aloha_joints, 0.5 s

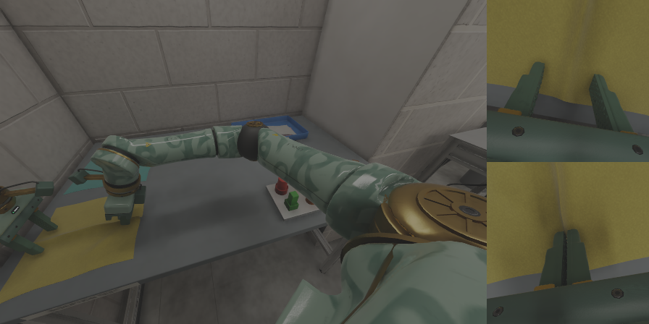R joints 98 19 -84 84 -124 85 -23, 604 -2 16, 15 31 -94, 89 -45 -1, 2. L joints 113 14 -112 49 -98 94 -114, 686 158 21, -1 -2 -100, -89 46 0, 50. Torso joints 176. Base. Camera 204 -60 418, 55 -54 -63, -70 -71 0
[1.973, 0.236, -1.962, 0.848, -1.719, 1.641, -1.982, 0.45, 1.705, 0.327, -1.474, 1.467, -2.157, 1.487, -0.407, 0.02, 0.176, 0.000, 0.000, 0.000]

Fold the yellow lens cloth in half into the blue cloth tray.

[1.964, 0.231, -1.962, 0.835, -1.719, 1.637, -1.986, 0.45, 1.700, 0.325, -1.477, 1.461, -2.159, 1.482, -0.409, 0.03, 0.176, 0.000, 0.000, 0.000]
